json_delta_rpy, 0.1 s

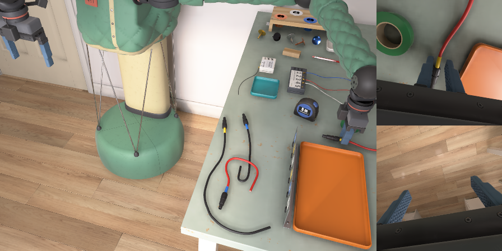R 637 79 247, 0 0 -100, 0 100 0, 110. L 408 985 22, -1 0 -100, 99 11 -1, 22. Camera 1258 791 761, -68 -26 -69, -35 94 -1

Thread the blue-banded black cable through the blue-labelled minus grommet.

{"left": {"position": {"x": 8.9, "y": -8.3, "z": 13.1}, "rotation": {"roll": 0.0, "pitch": 0.0, "yaw": -2.8}}}
